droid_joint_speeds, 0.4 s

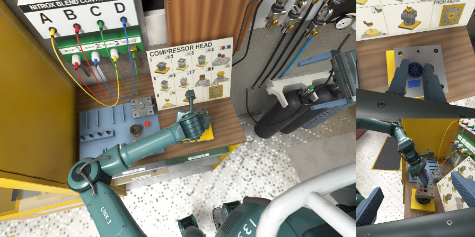R joints 28 64 4 110 -45 80 -63, 382 -243 395, 12 95 -29, 95 -2 31, 110. L joints 72 31 -82 114 -135 76 58, 489 27 148, 53 -25 -81, -43 -91 0, 23. Torso joints 483. Base. Camera 190 168 807, 41 -11 -91, -26 -97 0

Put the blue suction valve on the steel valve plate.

[0.00, 0.00, 0.00, 0.00, 0.00, 0.00, 0.00, 0.00, -0.02, 0.00, -0.01, -0.01, -0.03, -0.02, 0.00, 0.82, 0.000, 0.000, 0.000, 0.000]
